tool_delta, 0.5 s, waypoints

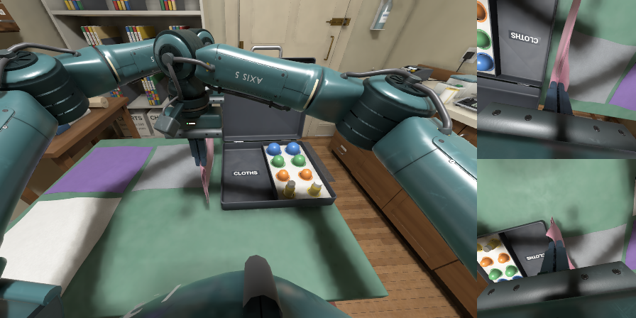R -88 246 288, -1 100 -1, -100 -1 -4, 2. L -96 249 471, 0 100 -1, -100 0 -4, 2. Base. Head 6 40. Camera 419, 0 65 76, 100 0 0

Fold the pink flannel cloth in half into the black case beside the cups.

R500501499500500500501 L500500500500500500498 B512490500 E499503
